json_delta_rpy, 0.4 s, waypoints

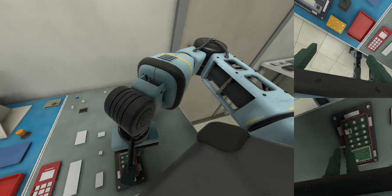R 328 -91 57, 0 0 -100, 39 92 0, 13. L 417 364 213, 0 0 -100, 0 -100 0, 110. Base. Head -35 43. Camera 215 -47 403, 60 -42 -68, -57 -82 0

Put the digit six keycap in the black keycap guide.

{"right": {"position": {"x": -7.9, "y": 20.7, "z": -6.6}, "rotation": {"roll": 0.1, "pitch": -0.1, "yaw": 4.0}, "grip": 0.09}, "left": {"position": {"x": -0.1, "y": 0.1, "z": 0.0}}, "base": {"forward": -0.1, "left": 0.2, "turn_left": 0.0}}
